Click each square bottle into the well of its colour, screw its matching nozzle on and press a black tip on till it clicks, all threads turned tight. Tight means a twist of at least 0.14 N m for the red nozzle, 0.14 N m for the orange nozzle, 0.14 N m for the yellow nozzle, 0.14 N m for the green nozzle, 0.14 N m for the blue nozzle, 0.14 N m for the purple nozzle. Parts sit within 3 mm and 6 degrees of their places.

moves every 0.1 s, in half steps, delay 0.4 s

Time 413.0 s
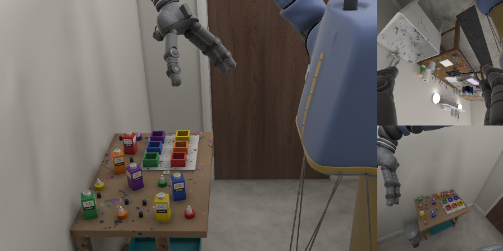C527 R496598503537577449578504563152t500408677i515590678m485590678e514515655

R468600590535568484500e481534538
R473596593533564485500e483532537
R478592593532562488500e486530534
R485586595530558490500e487530532
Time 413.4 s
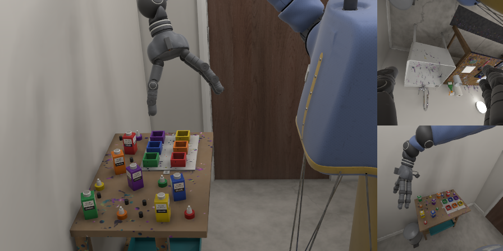C527 R486619518526583452596480518152t500408677i515590678m485590678e510521663

R490580594529554493500e487530532
R494572592528550495500e488530529
R496566590527548498500e489528525
R500558584525544498500e488528523
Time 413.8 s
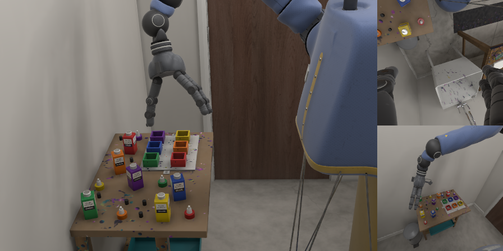C527 R479643541515592463587470460152t500408677i515590678m485590678e506530674

R503552581523540499500e490526522
R503546575521536500500e492524520
R504540570520532502500e493522517
R506534563518528503500e492522515
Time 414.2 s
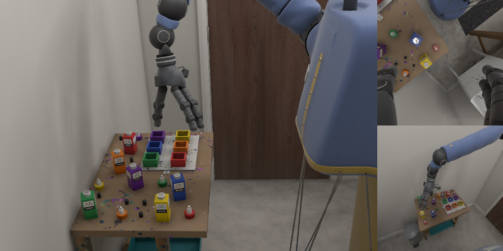C527 R477659562507597476564477427152t500408677i515590678m485590678e503536681

R507528554515524501500e494520513
R507522546513522502500e495516510
R507518540513518502500e495516510
R506514532511514501500
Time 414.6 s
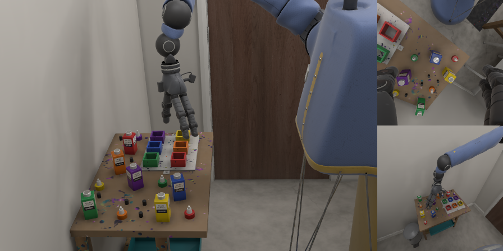C527 R477669579503599488542488410152t500408677i515590678m485590678e502541686

R504510524507510502500
R503506516505508503500
R505502509
R503500501
